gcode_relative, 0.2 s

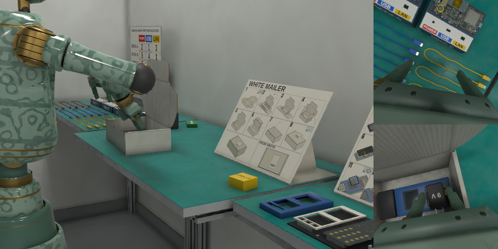R 465 -52 74, 49 -2 -87, -5 -100 -1, 52. L 524 635 106, 29 11 -95, 28 -96 -2, 110. Base. Camera -182 -1698 450, 44 88 -20, 89 -45 0

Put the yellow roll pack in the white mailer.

T1 G91 G1 X0.2 Y-4.2 Z42.8
